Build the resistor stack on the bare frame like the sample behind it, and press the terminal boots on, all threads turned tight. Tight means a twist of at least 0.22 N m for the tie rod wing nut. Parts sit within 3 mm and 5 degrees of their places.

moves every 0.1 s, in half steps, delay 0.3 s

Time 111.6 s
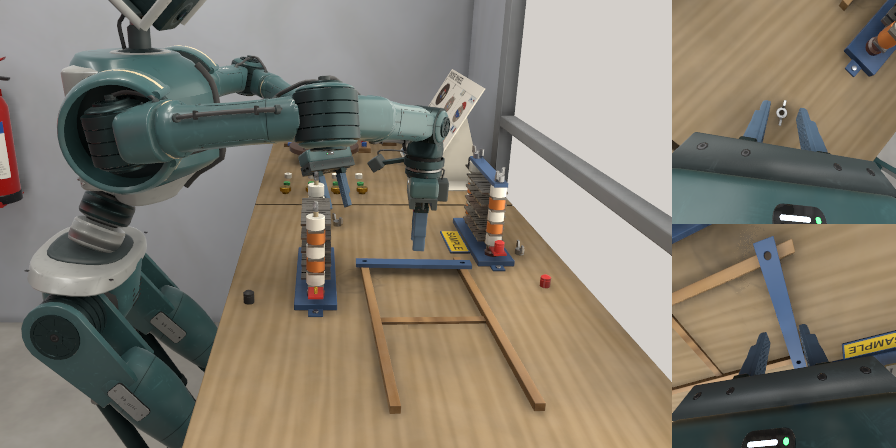C520 R542617526499600500505500600042e500547464 L505619587526586457414500448038e446559670

hold
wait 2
R500518500500498500500
R497536500
R497544500
R499538502
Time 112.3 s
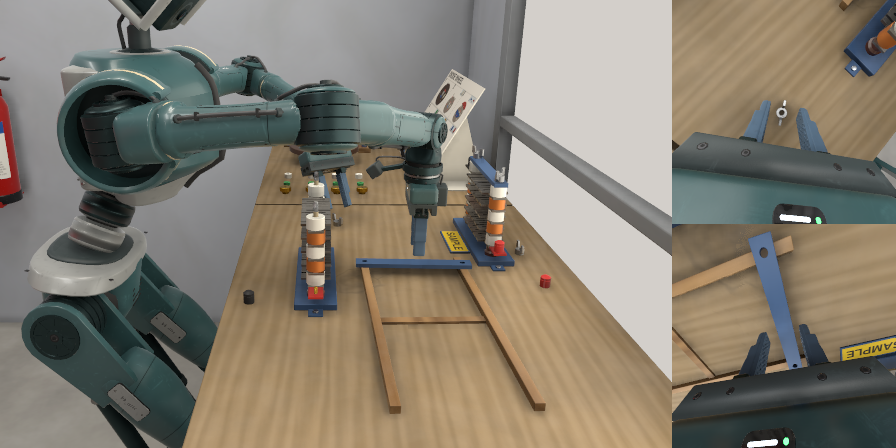C520 R542619526500600500503500600042e501548465 L505619587526586457414500448038e446559670

R500522500
hold
hold
R500500500498500499460
R500500500498500499460
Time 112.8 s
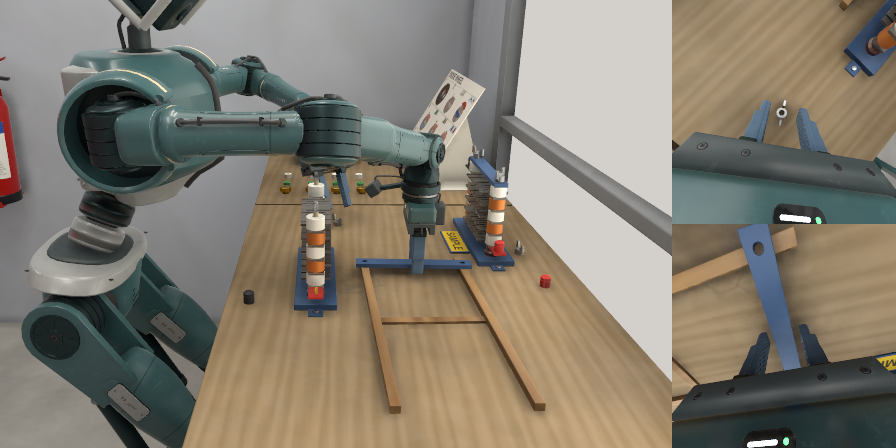C520 R542627526500600500502500600042e501553466 L505619587526586457414500448038e446559670

R500500500500500500461
hold
hold
hold
hold
hold
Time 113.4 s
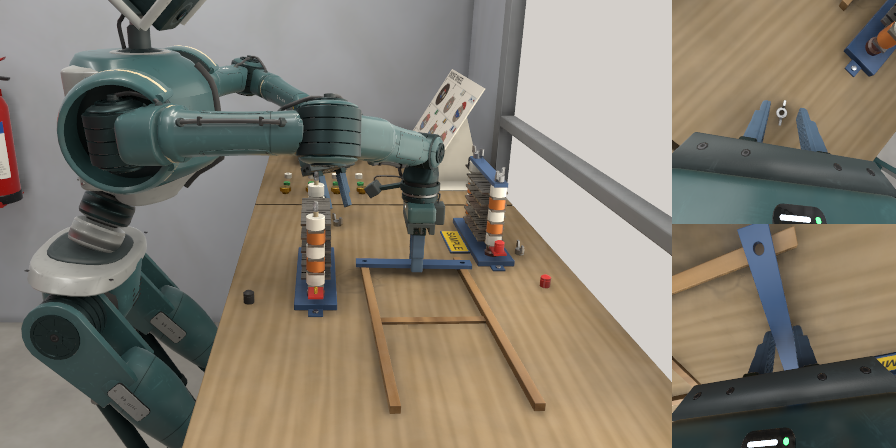C520 R542627526500600500502500600026e501553466 L505619587526586457414500448038e446559670

R500496500
R500482500
R500460497500502500500
R500436487500512500500
R501418476500524500500
R502406468500532500500e484446472
R500402464500536500500e479444468
R498402463500536500500e478450470
